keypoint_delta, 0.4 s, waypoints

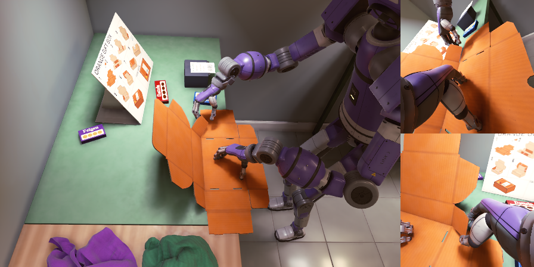R 78 915 846, 12 86 -49, -99 11 -5, 30, tips 15 25 124, 21 70 125, 4 69 125, -13 69 121. L 173 958 642, -21 97 -15, 63 2 -78, 96, tips 16 12 122, 21 -103 125, 4 -106 125, -13 -107 122. Base. Camera 1773, 5 77 64, 100 -6 0

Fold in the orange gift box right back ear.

R528496420495519538506512524t500500500i500499500m500500500r500500500 L501509498497498507509501492t503495501i501512503m500500500 B500500500
